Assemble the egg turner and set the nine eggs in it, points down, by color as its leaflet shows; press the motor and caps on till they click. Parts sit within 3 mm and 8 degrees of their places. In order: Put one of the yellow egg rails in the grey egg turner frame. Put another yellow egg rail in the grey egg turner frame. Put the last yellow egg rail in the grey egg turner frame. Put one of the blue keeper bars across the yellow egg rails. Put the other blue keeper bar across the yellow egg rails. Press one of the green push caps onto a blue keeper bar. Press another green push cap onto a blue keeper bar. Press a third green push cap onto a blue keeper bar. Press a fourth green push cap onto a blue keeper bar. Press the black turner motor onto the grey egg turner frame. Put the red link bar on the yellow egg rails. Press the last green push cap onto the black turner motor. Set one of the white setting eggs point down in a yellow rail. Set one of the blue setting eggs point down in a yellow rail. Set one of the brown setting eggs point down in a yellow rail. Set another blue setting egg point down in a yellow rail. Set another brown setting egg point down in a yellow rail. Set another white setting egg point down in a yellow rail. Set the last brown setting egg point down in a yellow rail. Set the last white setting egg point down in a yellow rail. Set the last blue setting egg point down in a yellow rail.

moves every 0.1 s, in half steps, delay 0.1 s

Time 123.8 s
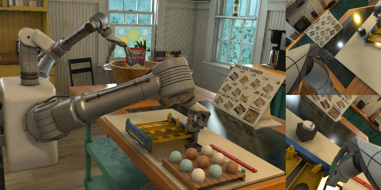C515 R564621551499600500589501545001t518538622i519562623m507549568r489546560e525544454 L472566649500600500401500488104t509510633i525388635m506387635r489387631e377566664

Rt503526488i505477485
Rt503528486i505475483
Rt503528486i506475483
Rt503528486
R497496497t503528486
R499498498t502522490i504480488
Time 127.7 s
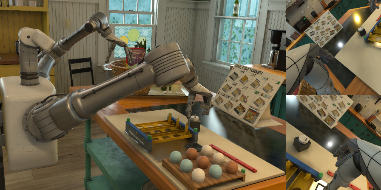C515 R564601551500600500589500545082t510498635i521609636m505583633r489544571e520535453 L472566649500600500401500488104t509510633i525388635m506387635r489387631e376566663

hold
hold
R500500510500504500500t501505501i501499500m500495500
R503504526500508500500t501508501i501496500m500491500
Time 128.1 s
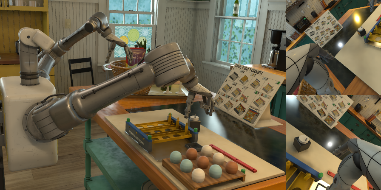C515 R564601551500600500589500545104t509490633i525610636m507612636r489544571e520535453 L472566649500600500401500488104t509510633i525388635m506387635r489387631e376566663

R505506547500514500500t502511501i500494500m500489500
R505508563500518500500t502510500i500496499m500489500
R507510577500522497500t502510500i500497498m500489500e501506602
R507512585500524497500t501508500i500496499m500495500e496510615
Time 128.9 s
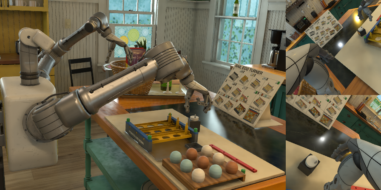C515 R567606580499600500598501518070t512508634i525596636m507593636r489544571e519538489 L472566649500600500401500488104t509510633i525388635m506387635r489387631e376566664

R504506549500516497500t500501500
R501502530502510499500i500497500m500502500r500500501
R502500512502504499500
hold
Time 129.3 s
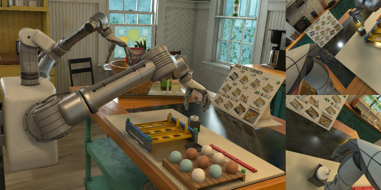C515 R569608592499600500600501506066t512510634i525594636m507592635r489544572e516543504 L472566649500600500401500488104t509510633i525388635m506387635r489387631e377566664

hold
hold
R499514498
R497534497
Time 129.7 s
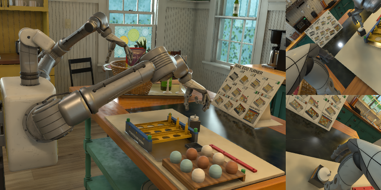C515 R569608593500600500600500506065t512511634i525592636m507592635r489544572e516543505 L472566649500600500401500488104t509510633i525388635m506387635r489387631e377566663

R499556496e509526508
R499568496e510532510
R497560497502498499500e509530508
R497542497e506526508
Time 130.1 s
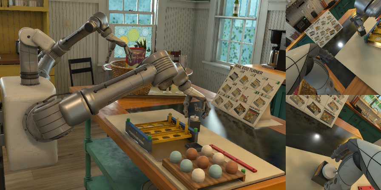C515 R569619593500600500600500506065t512511634i525592636m507592635r489544572e518548505 L472566649500600500401500488104t509510633i525388635m506387635r489387631e376566664

R499520496e504516507
Re502510506
hold
Rt500501500m500498500
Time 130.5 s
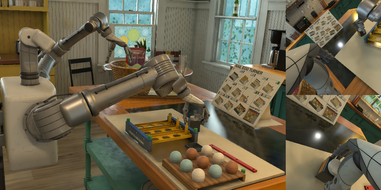C515 R569625592500600500600500507065t512511634i525592636m507592635r489544572e519550506 L472566649500600500401500488104t509510633i525388635m506387635r489387631e376566664

Rt501505500i500496500m500495500
hold
Rt501504500i500496500m500495500
Rt501504500i500495500m500495500
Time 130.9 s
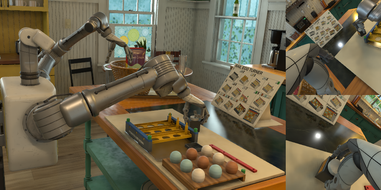C515 R569625592500600500600500507057t513515634i525589636m507587635r489544572e519550505 L472566649500600500401500488104t509510633i525388635m506387635r489387631e376566663

Rm500495500
Rt501504500i500495500m500495500
Rt501504500i500495500m500495500
Rt500499500i500495500m499500500
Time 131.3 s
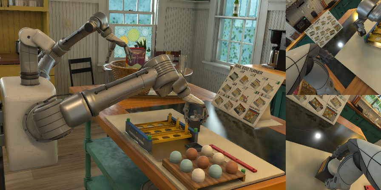C515 R569625592500600500600500507048t513518634i525583636m507582635r489544572e519550505 L472566649500600500401500488104t509510633i525388635m506387635r489387631e376566663

Ri500494500m500501500
Rt501516498i500493499m500492498r500500498
Rt503534491i499486496m500484495r500500497
R497494497t505546484i498480494m499479492r500500497
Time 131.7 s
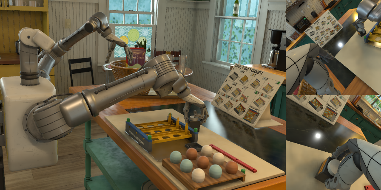C515 R569625592500600500600500507045t513518634i526580636m507580635r489544571e519550505 L472566649500600500401500488104t509510633i525388635m506387635r489387631e376566663

R499480498t505544485r500500497
R500460497t505544484i498477494m499478492r500500497
R499434496t505543484r500500497
R496416493500496500500t505543484r500500497
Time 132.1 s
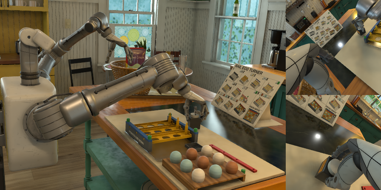C515 R569620592500600500600500507043t514520634i526580635m507580635r489544567e519549505 L472566649500600500401500488104t509510633i525388635m506387635r489387631e376566663

R496424483500484500500t505543484r500501497
R496442470500472500500t505543484r500501497e504468455
R495464463500466500500t505543484r500501497
R495478460500464500500t505543484
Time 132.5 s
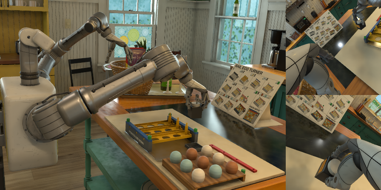C515 R568606588501600500598499521043t514521634i526580635m507580635r489545563e518541498 L472566649500600500401500488104t509510633i525388635m506387635r489387631e376566663

R495488460500462500500t505543484r500501498
R494490461500462503500t505543484
R494488461500462503500t505543484r500501499
R495486460501462502500t505543484
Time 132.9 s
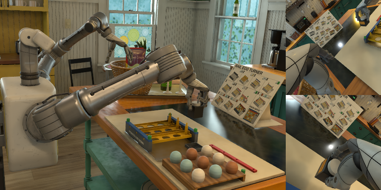C515 R567603580501600500588500548043t514521634i526580635m507580635r489546561e521539483 L472566649500600500401500488104t509510633i525388635m506387635r489387631e376566663

R495488460501464502500t505543484e508502444
R495490460500464500500t505543484
R494488461500462500500t505543484
R494488461500462503500t505543484
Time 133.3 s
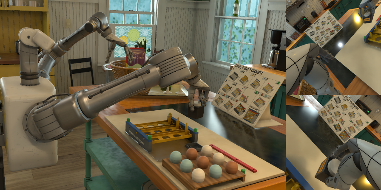C515 R566601573501600500571499571043t514521634i527580635m507580635r489546560e523539470 L472566649500600500401500488104t509510633i525388635m506387635r489387631e376566663

R495488460500462503500t505543484
R495488460500462500500t505543484
R495488460500462500500t505543484
R494488461500462503500t505543484
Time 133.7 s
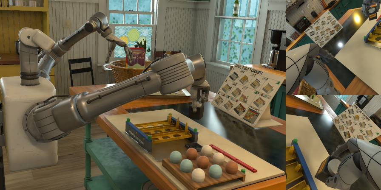C515 R565599564501600500548499588043t514521634i527580635m507580635r489546560e524542459 L472566649500600500401500488104t509510633i525388635m506387635r489387631e376566663

R494488461500462503500t505543484e504516473
R494488461501464502500t506543484
R495488460500464500500t506543484
R494488461498462501500t506543484
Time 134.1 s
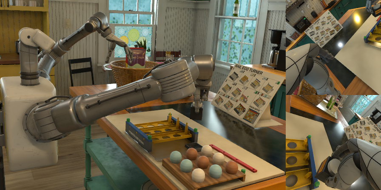C515 R564597557501600501521499598043t514521634i527580635m507580635r489546560e524545451 L472566649500600500401500488104t509510633i525388635m506387635r489387631e376566663

R494488461498462501500t506543484
R494488461500462503500t506543484
R494488461500462503500t506543484
R494490461498462501500t506543484i497477494
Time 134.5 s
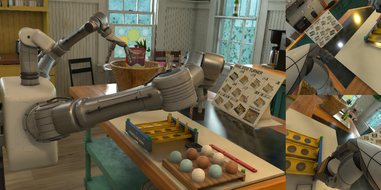C515 R563594549501600501493499600043t514521634i527580635m507580635r489546560e526550447 L472566649500600500401500488104t509510633i525388635m506387635r489387631e376566663

R494494461497462503500t506543484e506514508
R494502461497464503500t506544484e506514508
R495524465498468501500t506544484e508522504
R494544471498472501500t506544484e511528504
